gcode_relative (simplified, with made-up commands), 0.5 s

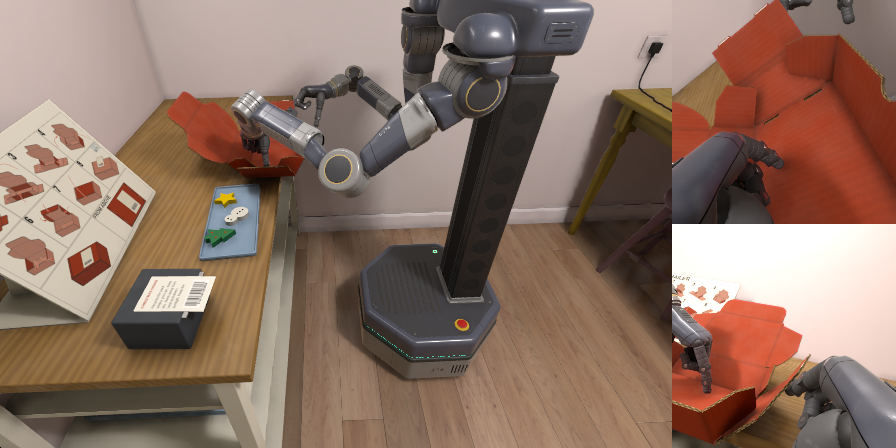R 436 -284 819, 44 57 -69, 84 1 54, 62, tips 15 -6 125, 15 97 126, 6 44 75, -10 41 66, -21 40 59. L 549 -66 774, 0 -2 -100, -19 98 -2, 68, tips 19 12 122, 18 -99 126, 7 -44 74, -10 -40 66, -21 -39 59. Base. Camera 364 918 1310, -2 -78 -63, -100 4 -2

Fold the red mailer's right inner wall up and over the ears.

T1 G91 G1 X6.8 Y64.3 Z10.3 A-3.1 B-6.5 C-10.9 S63.8
T1 M100 (index) 0.5 3.7 -1.9
T2 G91 G1 X5.0 Y0.3 Z-0.5 A0.0 B0.0 C0.0 S51.2
T2 M100 (thumb) -4.3 -0.5 -0.5
T2 M100 (index) -2.2 0.4 -0.1
